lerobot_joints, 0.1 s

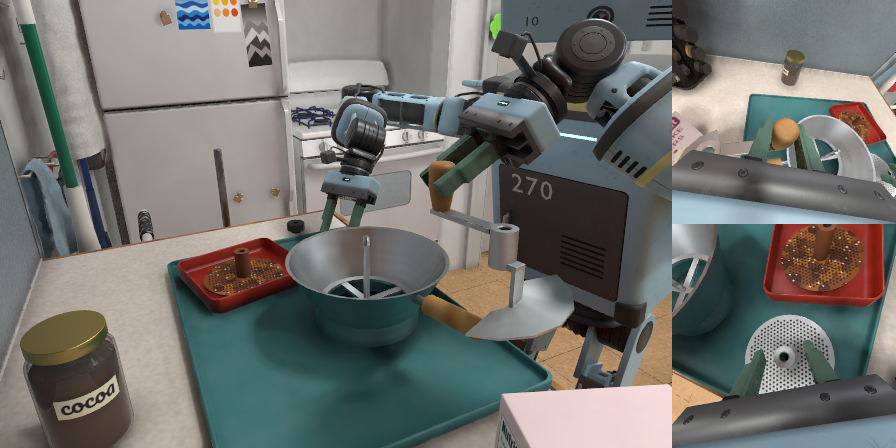R joints 116 71 -107 133 -112 61 47, 431 -263 63, 50 20 -84, 36 -93 0, 53. L joints 95 33 -51 113 -126 89 45, 541 117 283, 77 -28 -58, -35 -94 -1, 29. Torso joints 502. Base. Camera 924 477 439, -51 -77 -37, -83 56 -3
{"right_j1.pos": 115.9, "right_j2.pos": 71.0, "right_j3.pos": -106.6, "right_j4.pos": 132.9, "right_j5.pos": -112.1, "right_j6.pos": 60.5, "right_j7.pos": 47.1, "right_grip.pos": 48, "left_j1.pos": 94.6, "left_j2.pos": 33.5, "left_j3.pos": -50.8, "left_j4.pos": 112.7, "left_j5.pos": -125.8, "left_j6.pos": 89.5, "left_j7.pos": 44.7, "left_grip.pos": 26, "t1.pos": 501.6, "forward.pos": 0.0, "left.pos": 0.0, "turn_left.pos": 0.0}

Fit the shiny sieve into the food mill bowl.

{"right_j1.pos": 113.8, "right_j2.pos": 71.0, "right_j3.pos": -107.3, "right_j4.pos": 132.9, "right_j5.pos": -114.8, "right_j6.pos": 59.2, "right_j7.pos": 48.0, "right_grip.pos": 48, "left_j1.pos": 94.7, "left_j2.pos": 33.5, "left_j3.pos": -50.9, "left_j4.pos": 112.6, "left_j5.pos": -125.8, "left_j6.pos": 89.6, "left_j7.pos": 44.6, "left_grip.pos": 0, "t1.pos": 501.9, "forward.pos": 0.0, "left.pos": -0.1, "turn_left.pos": 0.0}
